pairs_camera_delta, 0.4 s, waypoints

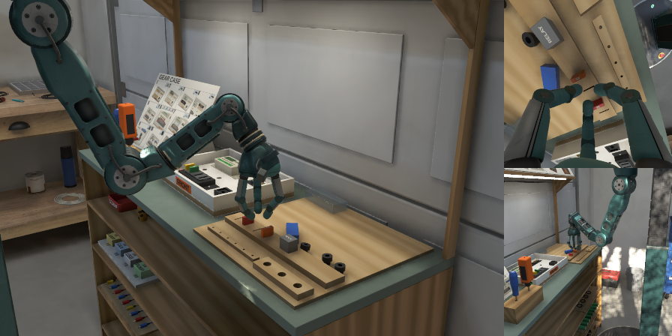R 16 99 1171, 0 95 32, -89 -14 42, 22, tips 0 -19 152, 17 10 153, -17 10 152. Base. Camera 1389, -1 -95 -32

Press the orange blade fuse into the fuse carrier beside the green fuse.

position x=+11 y=+13 z=-20 rotation rx=-0.2 ry=+1.2 rz=+0.1 grip=+2 thumb thumb_x=+0 thumb_y=-1 thumb_z=+0 index index_x=+0 index_y=+0 index_z=+0 middle middle_x=+0 middle_y=+0 middle_z=+0 | base forward=+0 left=+0 turn_left=+0.0
